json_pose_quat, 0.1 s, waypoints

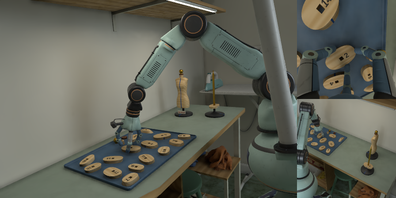R 505 259 28, 27 6 -96, 67 -73 14, 57, tips 0 -39 146, 27 16 145, -34 22 147. Base. Camera -169 979 419, 58 -79 -19, -81 -58 -9
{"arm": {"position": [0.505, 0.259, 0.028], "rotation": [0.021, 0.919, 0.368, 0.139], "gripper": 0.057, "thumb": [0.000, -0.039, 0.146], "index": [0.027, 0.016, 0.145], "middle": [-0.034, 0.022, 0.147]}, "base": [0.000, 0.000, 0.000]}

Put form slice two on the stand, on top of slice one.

{"arm": {"position": [0.505, 0.259, 0.035], "rotation": [0.024, 0.917, 0.373, 0.138], "gripper": 0.043, "thumb": [0.000, -0.031, 0.145], "index": [0.026, 0.015, 0.145], "middle": [-0.027, 0.013, 0.145]}}
